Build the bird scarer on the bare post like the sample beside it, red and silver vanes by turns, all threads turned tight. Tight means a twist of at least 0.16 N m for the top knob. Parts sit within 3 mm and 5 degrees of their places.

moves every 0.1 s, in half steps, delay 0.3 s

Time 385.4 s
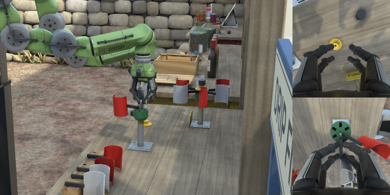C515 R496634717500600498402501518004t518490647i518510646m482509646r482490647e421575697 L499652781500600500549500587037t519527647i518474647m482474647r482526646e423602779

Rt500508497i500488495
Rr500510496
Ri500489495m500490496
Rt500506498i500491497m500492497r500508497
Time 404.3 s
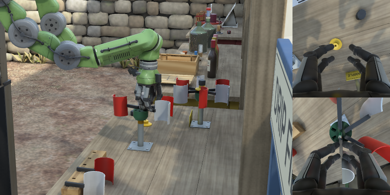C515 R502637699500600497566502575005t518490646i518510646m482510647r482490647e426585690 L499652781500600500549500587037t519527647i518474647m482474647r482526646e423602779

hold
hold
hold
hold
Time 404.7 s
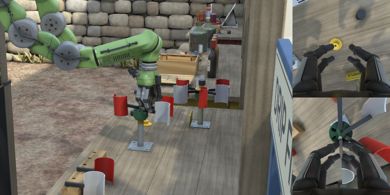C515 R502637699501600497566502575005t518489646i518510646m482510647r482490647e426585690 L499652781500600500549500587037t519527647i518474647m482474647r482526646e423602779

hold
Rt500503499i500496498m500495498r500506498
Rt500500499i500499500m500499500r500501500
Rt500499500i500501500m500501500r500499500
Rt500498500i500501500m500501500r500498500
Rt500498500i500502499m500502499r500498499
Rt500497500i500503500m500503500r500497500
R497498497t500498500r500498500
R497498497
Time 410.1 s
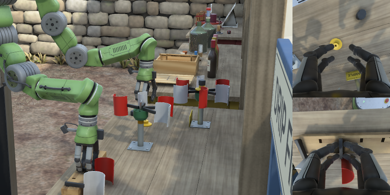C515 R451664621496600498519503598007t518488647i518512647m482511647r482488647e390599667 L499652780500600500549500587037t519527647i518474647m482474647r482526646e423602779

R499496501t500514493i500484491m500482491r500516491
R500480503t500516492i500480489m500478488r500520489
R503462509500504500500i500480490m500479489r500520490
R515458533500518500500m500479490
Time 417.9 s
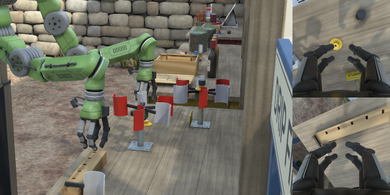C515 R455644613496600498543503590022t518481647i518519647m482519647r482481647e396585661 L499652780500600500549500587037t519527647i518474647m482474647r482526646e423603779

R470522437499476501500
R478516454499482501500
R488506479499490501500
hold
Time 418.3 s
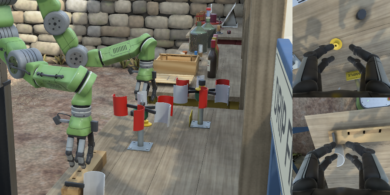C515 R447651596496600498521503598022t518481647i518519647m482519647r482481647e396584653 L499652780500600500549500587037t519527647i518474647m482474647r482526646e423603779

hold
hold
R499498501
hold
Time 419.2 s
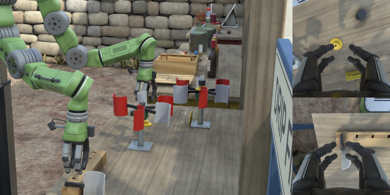C515 R446652593495600497517503598022t518481647i518519647m482519647r482481647e397584652 L499652780500600500549500587037t519527647i518474647m482474647r482526646e423603779

R494534500500504497500
R494542500
R496540501500502500500t500503500i500496500m500496500r500504500
R496536501t500505500i500493500m500494500r500506500
R496528501t500505500m500494500r500506500
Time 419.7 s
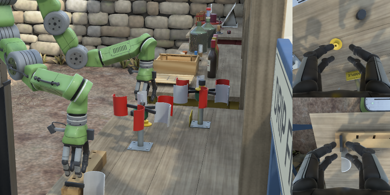C515 R445656593496600498519503598022t518481647i518519647m482519647r482481647e396586652 L499652780500600500549500587037t519527647i518474647m482474647r482526646e423603779

R497514500t500505499i500493499m500493499r500506499
Rt500505499i500493499m500493499r500506499
Rt500505500i500494500m500494500r500506500
Rt500499500i500498499m500499499r500501499
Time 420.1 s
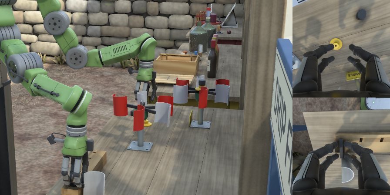C515 R445664593495600498519503598011t518486647i518513647m482514647r482487647e397588651 L499652780500600500549500587037t519527647i518474647m482474647r482526646e423603779

Rt500504498i500491496m500492496r500508496
Rt500509495i500484491m500484492r500516492
R499494501t500513494i500480489m500480490r500521490
R499476501
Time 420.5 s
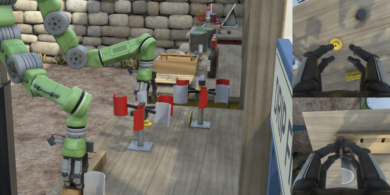C515 R445664593496600497519503598007t518488647i518510648m482511647r482488647e397588651 L499652780500600500549500587037t519527647i518474647m482474647r482526646e423603779

R500456503500496500500i500481491
R501436504501476499500r500519491
R500424508503454500500
R503416517501438501500
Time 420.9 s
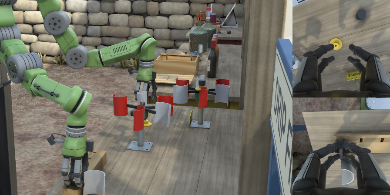C515 R445661593496600497519503598004t518489646i518509646m482509646r482490646e396587652 L499652780500600500549500587037t519527647i518474647m482474647r482526646e423603779

R508416528503428503500
R513422540504424501500
R517432550504426501500
R520444564504426501500
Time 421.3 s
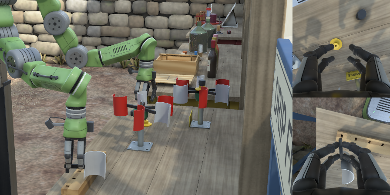C515 R446645596497600497483503599004t518489646i518509646m482509646r482490646e395581655 L499652780500600500549500587037t519527647i518474647m482474647r482526646e423603779

R524454577504426501500e497470534 Le501500501
R528466587503426503500e497476537
R532476597503426503500e497490537
R535482602503424500500e498502535
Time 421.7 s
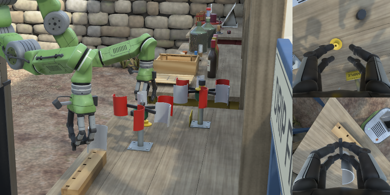C515 R450631607497600497433500575004t518489646i518509646m482509646r482490646e394575661 L499652780500600500549500587037t519527647i518474647m482474647r482526646e423603779

R535484605504426501500e501506533
R535484605504426501500e505506528
R536484604504426501500e509502527
R536484604503426500500e511496526
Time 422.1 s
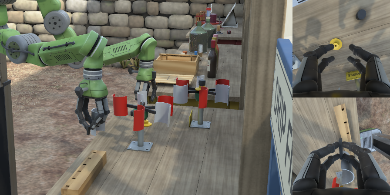C515 R458626628497600497404498528004t518489646i518509646m482509646r482490646e393575669 L499652780500600500549500587037t519527647i518474647m482474647r482526646e423603779

R535484605503426500500e515498524
R535484605504426501500
R535484605504426501500
R536484604503426500500
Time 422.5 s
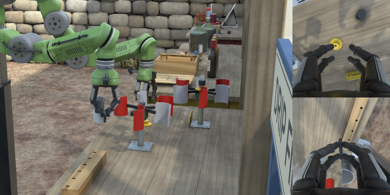C515 R466623651498600497404497473004t518489646i518509646m482509646r482490646e394575675 L499652780500600500549500587037t519527647i518474647m482474647r482526646e423603779

R536484604504426499500e531490526
R536484604504426499500e536490529
R535486602503428500500e538486530
R532494594503428500500e538486530
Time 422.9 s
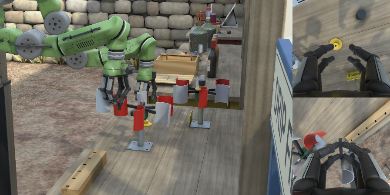C515 R474620674498600497433496426004t518489646i518509646m482509646r482490646e400572681 L499652780500600500549500587037t519527647i518474647m482474647r482526646e423604779

R525510581503426500500
R519536560503426500500
R512554538503432500500
R507556519503446500500
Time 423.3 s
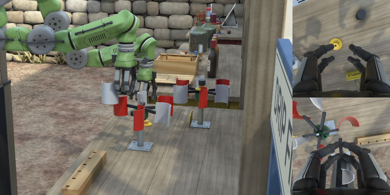C515 R481618695499600497481497402004t518489646i518509646m482509646r482490646e407569688 L499652781500600500549500587037t519527647i518474647m482474647r482526646e423603779

R501546504501462499500
R497526497501480499500
hold
R497500497
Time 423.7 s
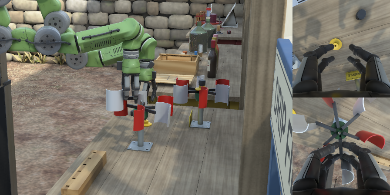C515 R484629703498600498527498404004t518489646i518509646m482509646r482490646e409572690 L499652781500600500549500587037t519527647i518474647m482474647r482526646e423603779

hold
hold
hold
R497498497
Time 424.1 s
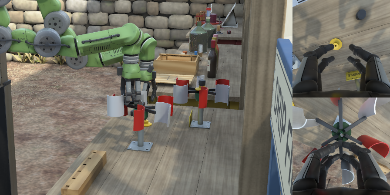C515 R484631703499600498532499405004t518489646i518509646m482509646r482490646e408573690 L499652781500600500549500587037t519527647i518474647m482474647r482526646e423603779

hold
R497498497
hold
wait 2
R497504497503500500500t500510495i500485493m500484492r500517492
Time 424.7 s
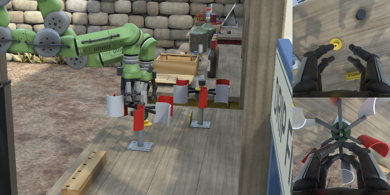C515 R484631702499600498532499405004t518489646i518509646m482509646r482490646e408573689 L499652781500600500549500587037t519527647i518474647m482474647r482526646e423603779

R497510494506500500500t500509496i500487494m500486494r500515493
R497516494506500500500t500508497i500488495m500487495r500514494
R497518497t500507497i500489495m500488495r500513494
R497520500500502500500i500490496m500489495r500512495
R497522500500504500500r500511495
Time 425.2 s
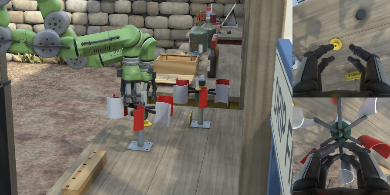C515 R484633702499600501532502405004t518489646i518509646m482510646r482490646e408574689 L499652781500600500549500587037t519527647i518474647m482474647r482526646e423603779

R497514500t500506497
Ri500491496m500490495
Rt500506498m500490496
Rr500510496
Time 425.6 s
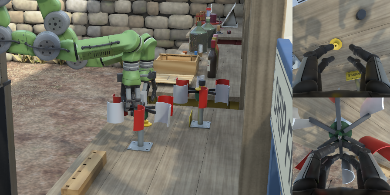C515 R484637702499600501530502405005t518489646i518509646m482510646r482490646e408576689 L499652781500600500549500587037t519527647i518474647m482474647r482526646e423603779

Rt500505498i500494498m500492497r500508497
Rt500502499i500498499m500497499r500503499
Rt500499500i500501500m500501500r500499500
Rt500499500i500501500m500501500r500499500
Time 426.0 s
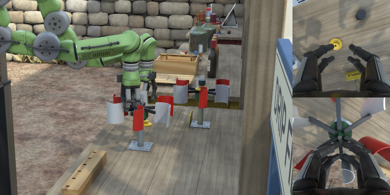C515 R484637702499600502530502405005t518489646i518509646m482510646r482490646e408576689 L499652781500600500549500587037t519527647i518474647m482474647r482526646e423603779

Rt500498500i500502500m500502500r500498500
hold
Ri500502501
Ri500503501
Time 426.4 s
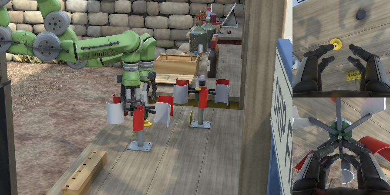C515 R484637702499600502530502405008t518487646i518510646m482512647r482487647e408576689 L499652781500600500549500587037t519527647i518474647m482474647r482526646e423603779

R497496500t500498500i500505501m500502500r500498500 L499500499
R497476500t500495500i500511501m500506500r500494500 L502512490
R497452494500502500500t500498501i500508501m500504500r500497500 L506526477
R488434476500506500500t500494501i500508500m500508500r500493500 L508538468
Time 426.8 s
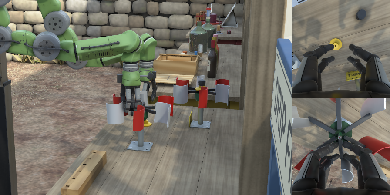C515 R484637702499600502530502405011t518486646i518512646m482513647r482486647e408576689 L499652781500600500549500587037t519527647i518474647m482474647r482526646e423603779

R477430453500512500500t500489500i500510500m500512500r500489500 L511546462
R464454429499520501500t500484500i500514500m500516500r500484500 L509540466
R455486410499526501500t500484500i500516500m500516500r500483500 L505528473
R449504402499530501500i500511500e458520471 L500514486e501498499
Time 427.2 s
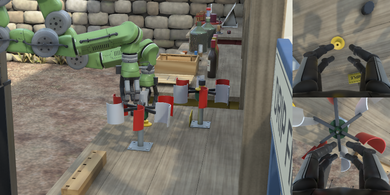C515 R482625697499600502526502403029t518478647i518522647m482522647r482479647e405571687 L502660775500600500549500587037t519527647i518474647m482474647r482526646e425603777

R449510402497530500500e458522474
R451510400497528500500m500503500e464524477 Le501498499
R451510400497528500500e468522478
R454514406499528501500e472518483
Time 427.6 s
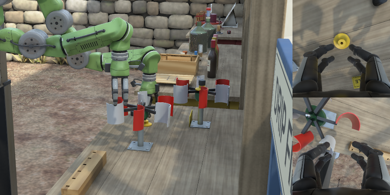C515 R472624678500600501506501400059t518462647i518537647m482536647r482463647e396574681 L503664771500600500549500587037t519527647i518474647m482474647r482526646e425603776

R456518414499526501500
R470526440497518500500
R484534469497510500500
R493524490
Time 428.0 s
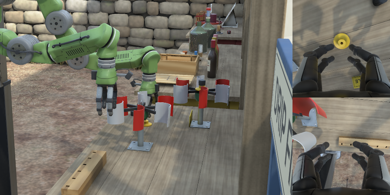C515 R463627657500600501486501401060t518462647i518538647m482538647r482462647e389578677 L503664771500600500549500587037t519527647i518474647m482474647r482526646e425603776

hold
R499498501
hold
hold
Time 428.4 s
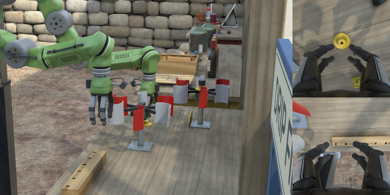C515 R461632653500600500481500402060t518462647i518538647m482538647r482462647e388580676 L503664771500600500549500587037t519527647i518474647m482474647r482526646e425603776

hold
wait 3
L500514500
L501528501
L500536500
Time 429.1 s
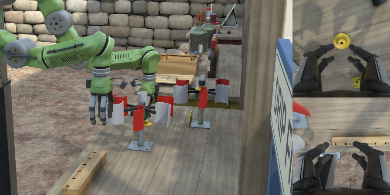C515 R461632653500600500481500402060t518462647i518538647m482538647r482462647e388580676 L503664771500600500549500587037t519527647i518474647m482474647r482526646e425603776

L500534500500502500500t500497500i500503500m500503500r500498500
L499530501t500494500i500505500m500505500r500496500
L497524500i500505500m500505500
L497512500t500494500i500505500m500505500r500496500
